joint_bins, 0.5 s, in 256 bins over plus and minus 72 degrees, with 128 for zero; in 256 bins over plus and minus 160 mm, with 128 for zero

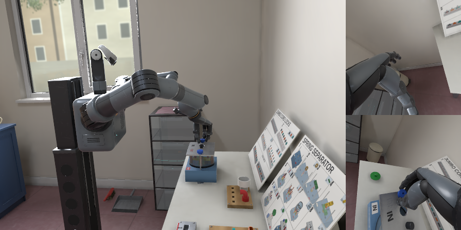R joints 111 54 -106 101 -82 34 -153, 527 35 152, 0 1 -100, 73 68 1, 23, tips 16 25 124, 25 64 125, 6 64 125, -13 40 67. L joints 122 124 -114 123 -104 68 -132, 462 386 213, 0 0 -100, -91 -40 -1, 96, tips 17 32 109, 31 -126 110, 6 -127 111, -20 -126 107. Torso joints 580. Base. Camera 479 -1294 573, -7 97 -22, 100 6 -5

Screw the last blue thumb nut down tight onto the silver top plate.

151 103 118 126 105 167 240 11 129 142 125 127 125 126 128 121 125 128 128 124 128 128 128 128 128 128 128 255 128 128 128 128 128 128 128 128 128 128 128 128 128 128 128 128
